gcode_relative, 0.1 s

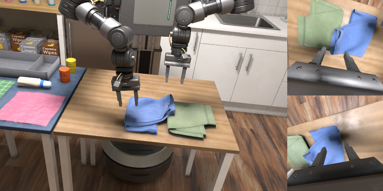R 574 -139 110, 2 16 -99, -14 -98 -16, 57. L 473 72 173, 13 -1 -99, -17 -99 -1, 59. Base. Camera 1491 -213 723, -84 12 -53, 9 99 9

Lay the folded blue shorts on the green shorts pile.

T1 G91 G1 X0.6 Y0.1 Z-2.6
T2 G91 G1 X-4.8 Y-19.2 Z-5.2 A0.0 B-0.5 C0.1 S58.6
